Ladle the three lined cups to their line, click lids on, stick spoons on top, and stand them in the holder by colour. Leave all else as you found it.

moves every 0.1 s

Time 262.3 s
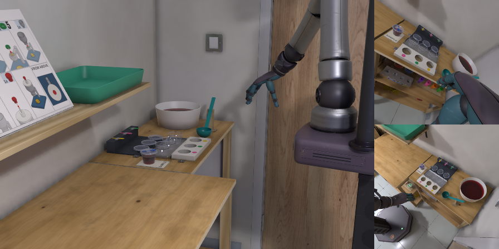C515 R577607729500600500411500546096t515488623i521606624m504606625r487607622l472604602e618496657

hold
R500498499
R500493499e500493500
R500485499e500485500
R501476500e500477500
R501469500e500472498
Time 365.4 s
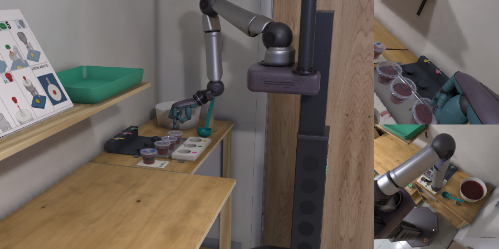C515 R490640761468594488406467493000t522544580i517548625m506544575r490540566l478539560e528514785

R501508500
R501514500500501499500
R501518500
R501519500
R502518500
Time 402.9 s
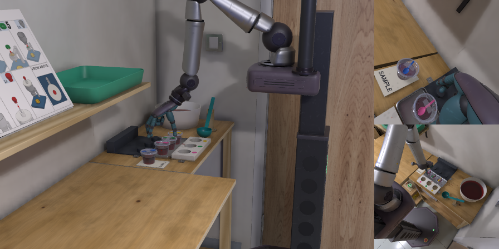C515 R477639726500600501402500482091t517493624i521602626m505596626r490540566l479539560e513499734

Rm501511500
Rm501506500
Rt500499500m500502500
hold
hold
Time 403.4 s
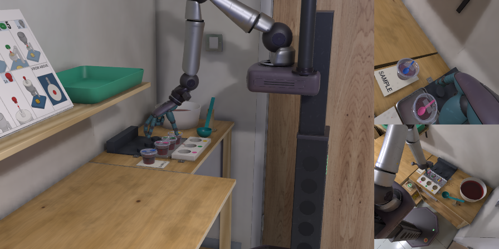C515 R477639726500600500402500482096t515487623i524602625m506606625r490540566l479539560e513499734

hold
R501502500t500510501i500491500m500489500
R501506500t500512501i500490500m500488500
R501512501t500513501i500490500m500488500
R501517501499500500500t500506501i500501500m500498500
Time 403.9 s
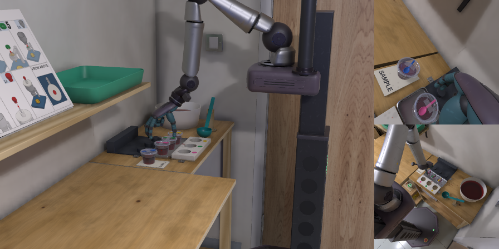C515 R477640725500600500402500482080t515499624i524592626m506595625r490540566l479539560e512501734

R500518501t500522500i499492500m500490499r500500498l500500498
R501517501t500507500i500497500m500497500r499500500l500500499
R500512501t501521498i499489500m500489499r500500498l500500498
R501508501t500490499i501502499m500502500r500500501l500500501
R501505501t500490499
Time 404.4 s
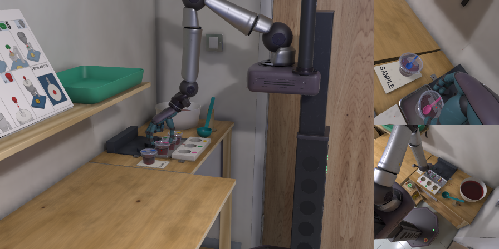C515 R477645726501600500402501482057t515513624i523585626m506585625r490540564l479539558e510506735

Rt500486500
Rt500492500i500502500
hold
Rt500499500
Rt500504500
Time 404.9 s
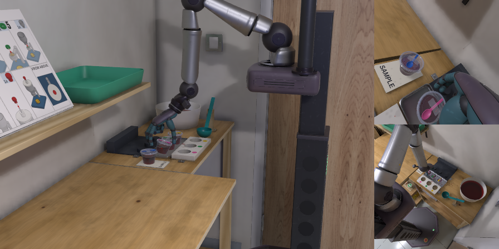C515 R477647726501600500402500482077t515498624i524590625m506590625r490540566l478539559e509508735

Rt500505500i500496500m500496500
Rt500507500i500494500m500495500
Rt500507500m500495500
Rt500507500i500495500m500495500
Rt500506500i500495500m500495500
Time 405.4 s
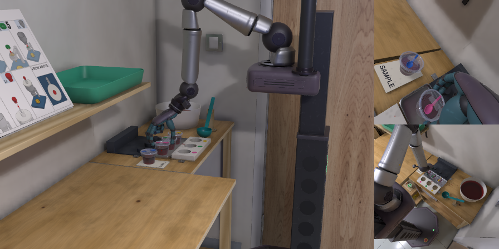C515 R477647726500600500402500482063t515507624i524585625m506585625r490540566l478539559e509508735

Rt500501500i500499500m500495500
Rt500503500m500500501
Rt500508500i499497500m500499500r500500499l501500499
Rt500510500m500498500r500500497l501500497
R501498500i500495500m500496499
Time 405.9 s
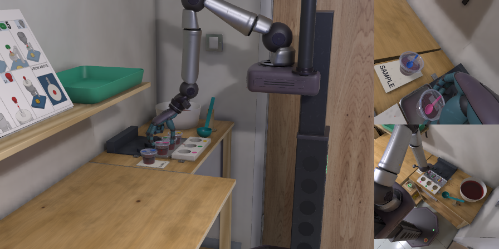C515 R477647726500600500402500482061t515508624i524584625m506584625r490540565l479539558e509508735

R501496500i500495500r500500497
R501491500500500501500r500500497l500500498
R502485500l500500498
R506480499r500500497l500501498
R512478497
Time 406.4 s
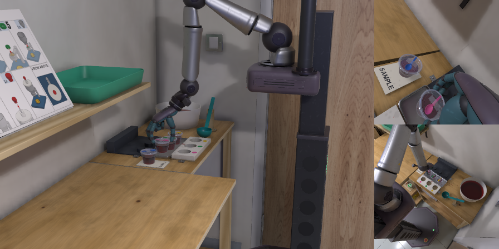C515 R477643726500600500402500482060t515508624i524584625m506583625r490540560l479539555e511504735

R523481494r500501498l500501498
R533486491
R541493488
R545498487t501509500r499501499l500501499e499500481
R542501488
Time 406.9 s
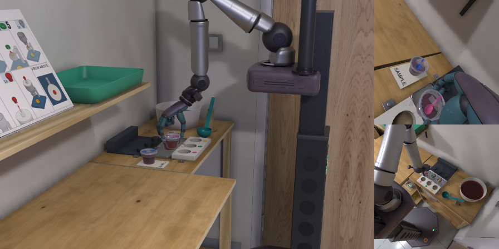C515 R489638722499600500402499482060t515508624i524584625m506583625r490541558l478541553e513499731

R536503490
R526505493
R516505496
hold
hold
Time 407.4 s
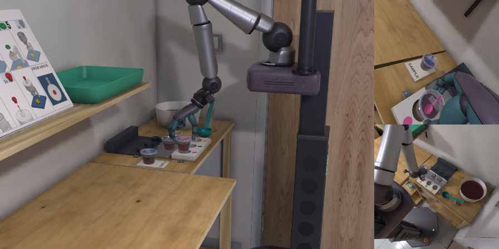C515 R499640719499600500402499482060t515508624i524584625m506583625r490541558l478541552e512502726

hold
hold
R502501501
R502503501
R502508502
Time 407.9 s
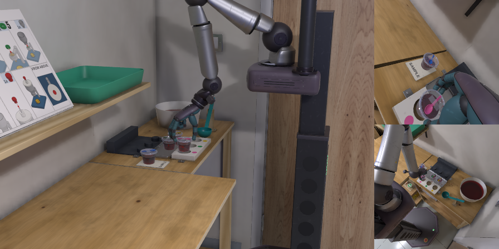C515 R499640719500600500402500482060t515508624i524584625m506583625r490541558l478541552e511503726

R502511502
R502513502
R502512501
R501509500
R501506500
